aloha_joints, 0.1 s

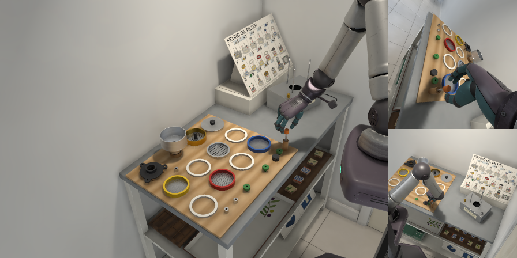R joints 65 42 11 117 61 39 -164, 365 -223 984, 18 -11 -98, 66 75 3, 34, tips 15 22 125, 24 71 125, 7 71 125, -10 40 66, -21 39 60. Torso joints 835. Base. Camera 198 854 1769, 39 -71 -59, -90 -42 -8
[1.129, 0.735, 0.190, 2.047, 1.060, 0.677, -2.855, 0.36, 0.015, 0.022, 0.125, 0.024, 0.071, 0.125, 0.007, 0.071, 0.125, -0.010, 0.040, 0.066, -0.021, 0.039, 0.060, 0.835, 0.000, 0.000, 0.000]

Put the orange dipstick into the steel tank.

[1.139, 0.775, 0.199, 2.041, 1.080, 0.654, -2.896, 0.36, 0.014, 0.022, 0.124, 0.024, 0.071, 0.125, 0.007, 0.071, 0.125, -0.010, 0.040, 0.066, -0.021, 0.039, 0.059, 0.835, 0.000, 0.000, 0.000]
